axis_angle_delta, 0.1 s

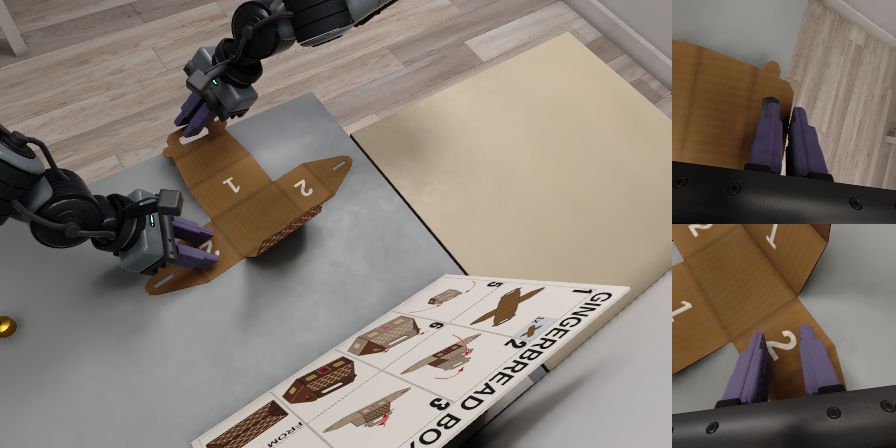R 441 -220 20, 16 65 -74, 97 -23 1, 30. L 250 -160 53, -15 -54 -83, -93 -20 30, 11. Base. Camera 775 -294 681, -37 35 -86, 49 86 13

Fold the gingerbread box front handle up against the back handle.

right position: -0.1 0.0 -0.3; rotation: -0.84 0.53 0.15 0.3
left position: 0.9 0.2 1.8; rotation: -0.25 0.97 0.00 8.5; gripper: 0.9
base: 0.0 0.0 0.0
